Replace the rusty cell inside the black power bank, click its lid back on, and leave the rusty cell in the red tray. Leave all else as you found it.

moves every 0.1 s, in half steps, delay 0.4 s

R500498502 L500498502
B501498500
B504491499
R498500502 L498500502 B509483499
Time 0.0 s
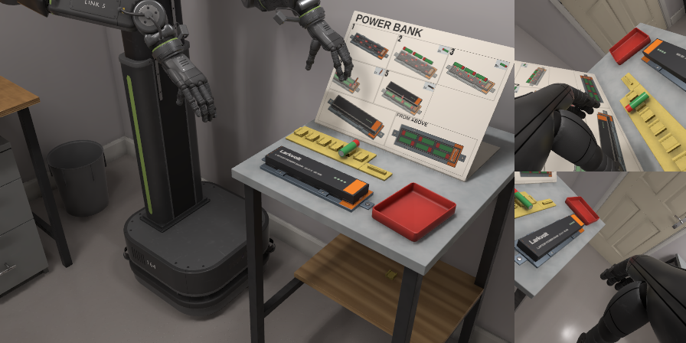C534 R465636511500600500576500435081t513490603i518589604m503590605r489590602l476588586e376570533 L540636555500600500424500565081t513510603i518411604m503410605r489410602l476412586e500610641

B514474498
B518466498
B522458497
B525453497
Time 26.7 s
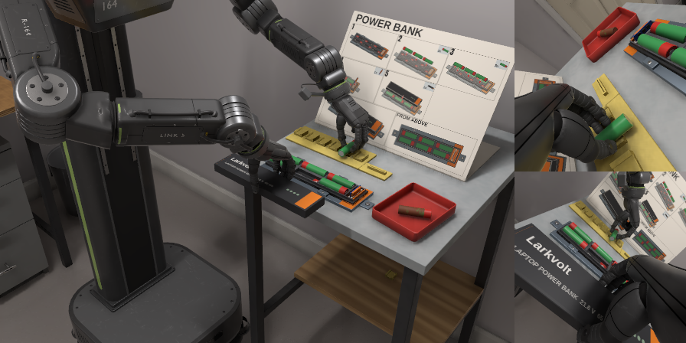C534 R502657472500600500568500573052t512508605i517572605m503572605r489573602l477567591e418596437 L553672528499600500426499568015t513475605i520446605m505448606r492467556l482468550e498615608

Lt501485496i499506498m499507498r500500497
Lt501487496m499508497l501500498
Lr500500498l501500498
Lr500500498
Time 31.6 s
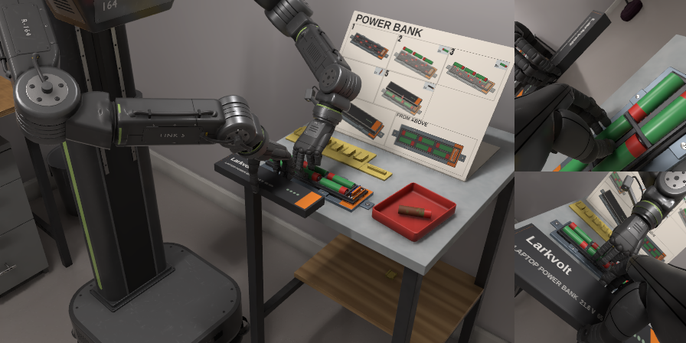C534 R502657472500600500568500573052t512508605i517572605m503572605r489573602l477567591e418596437 L525671502503600499569499572013t512474605i520448605m505449605r491464548l482465543e518609585

Lt500503500i500498500m500498500
Li500499500
Lt500504500
hold
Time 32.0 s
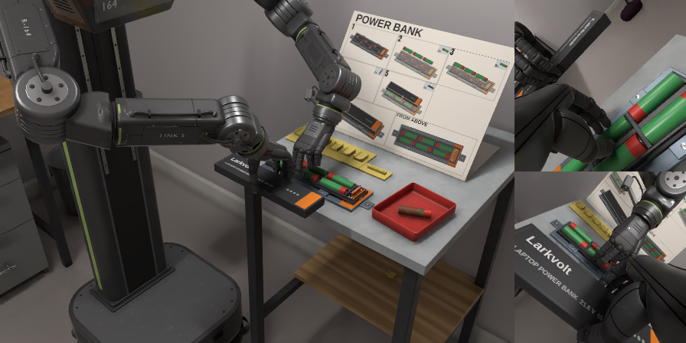C534 R502657472500600500568500573052t512508605i517572605m503572605r489573602l477567591e418596437 L525671501503600499569499572014t512474605i519447605m506448605r492464547l482465543e518609585

hold
Lt500504501
L498490502t500505501
L498474502
L506456511500498498500
L517446527498492498500
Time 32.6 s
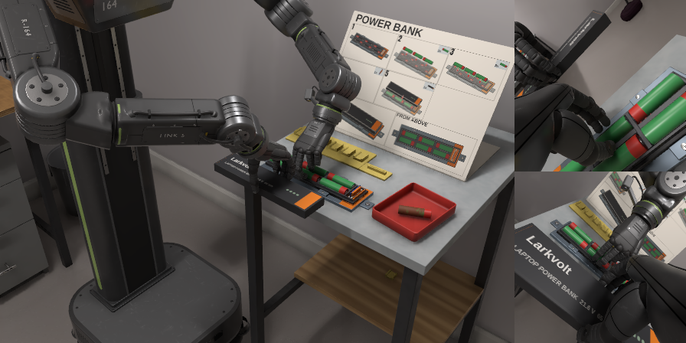C534 R502657472500600500568500573052t512508605i517572605m503572605r489572602l477567591e418596437 L525671501503600499569499572017t512475604i519446605m505446606r492465547l481465543e518609585

R503498507502500498500 L534442549497486496500t500498500r500500503l501502502
R514500520504500497500 L550442570495482495500t501497500r500501503l501502503
R531500537507500493500 L561444584495478493500r500501506l500501504
R551502558510500490500 L569454595493476493500m500499500
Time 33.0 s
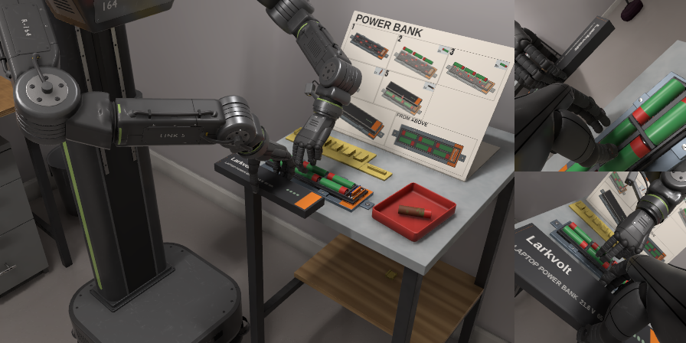C534 R502657472500600500568500573052t512508605i517572605m503572605r489572602l477567591e418596437 L526667502503600499569499573021t512479605i519446605m505446606r492465547l481465543e519608586

R567502573514498487500 L569462595493476493500r500501504l500500501
R577504585515498485500 L566468591495476493500r500500502l500500501
R580506589515498485500 L553474578495480493500l500500501
R582508588515500483500 L539480558497484494500r500500501
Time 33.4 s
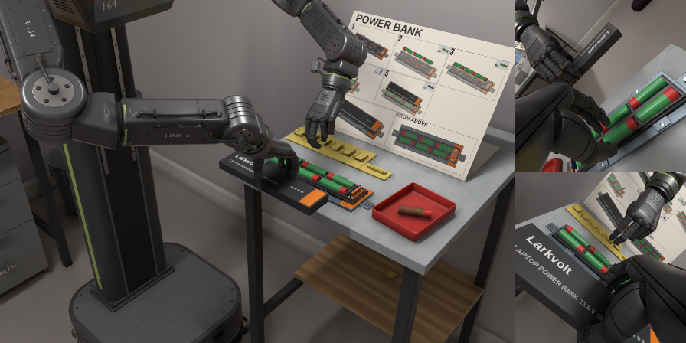C534 R506658476502600503568497573052t512508605i517572605m503572605r489572602l477567591e420597439 L534657514507600496560499580018t512477605i519446605m505446606r492466552l482467546e521601598

R569520577514500485500 L523488536497490496500l501500501
R551536558512500488500 L512492518l501500501
R531548535 Ll501501502
R514550518 Ll500500501
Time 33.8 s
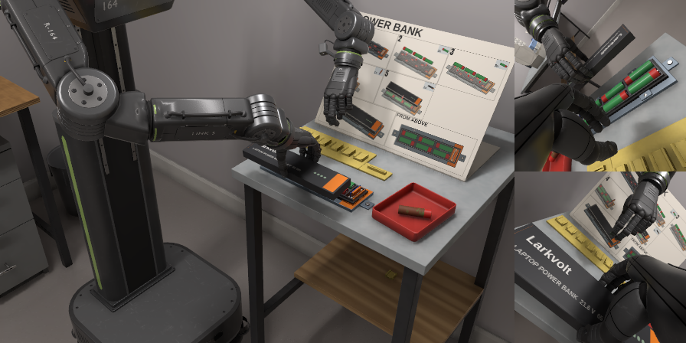C534 R517659488508599510567487573052t512508605i517572605m503572605r489572602l477567591e429601448 L544653527511599494550500586019t512477605i519446605m506445606r492466555l481467548e521591612

R501540508 Ll500500501
R498524502
hold
hold
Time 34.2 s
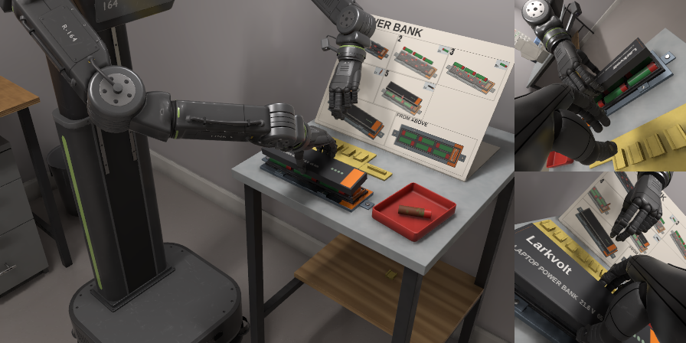C534 R528665499514597518565477572052t512508605i517572605m503572605r489572602l477567591e437606460 L547651531512599493547500588019t512477605i519446605m506445606r492466555l482467549e521587616

hold
R496498501
hold
hold
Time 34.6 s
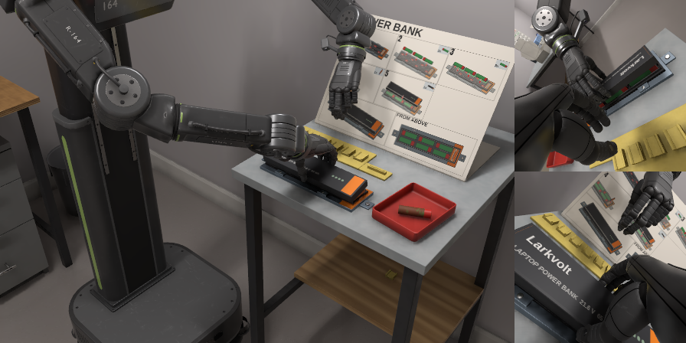C534 R528669500515597518565477572052t512508605i517572605m503572605r489572602l477567591e439607465 L547651531512599493547500588019t512477605i519446605m506445606r492466555l482467550e521587616

hold
L496498499
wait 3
R498500500
R498502500
R503502504e511492504
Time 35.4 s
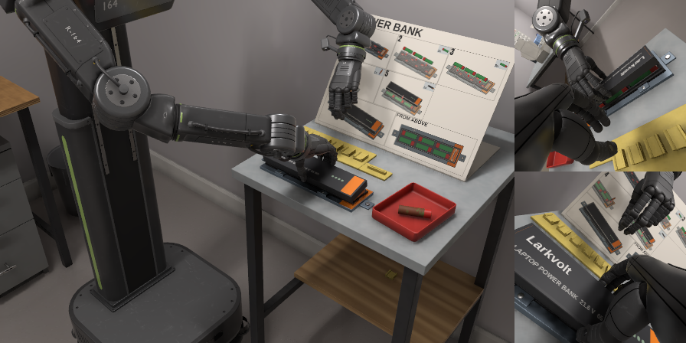C534 R528669500515597518565477572052t512508605i517572605m503572605r489572602l477567591e439607465 L547651531512599493547500588019t512477605i519446605m506445606r492466555l482467550e521587616

R506500509498500500500e519486503
R508500511491500508500e531474502
R506502511483500515500e540466509
R504506509476500523500e548462517
R503508507474500525500
